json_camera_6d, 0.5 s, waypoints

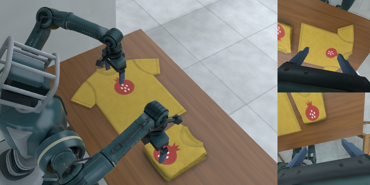R 45 193 1143, -4 63 78, 56 66 -50, 110. L -105 -80 1408, -3 63 78, -62 -63 48, 92. Base. Camera 2132, 4 -63 -78
{"right": {"position": [0.045, 0.193, 1.143], "rotation": [0.825, -0.419, 0.378, 0.563, 0.656, -0.502], "gripper": 0.110}, "left": {"position": [-0.105, -0.080, 1.408], "rotation": [-0.785, 0.465, -0.408, -0.618, -0.626, 0.476], "gripper": 0.092}, "base": [0.000, 0.000, 0.000]}

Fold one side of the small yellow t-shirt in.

{"right": {"position": [0.045, 0.193, 1.143], "rotation": [0.825, -0.420, 0.378, 0.563, 0.656, -0.502], "gripper": 0.110}, "left": {"position": [-0.194, -0.072, 1.468], "rotation": [-0.689, 0.554, -0.467, -0.724, -0.550, 0.416], "gripper": 0.075}, "base": [0.000, 0.000, 0.000]}
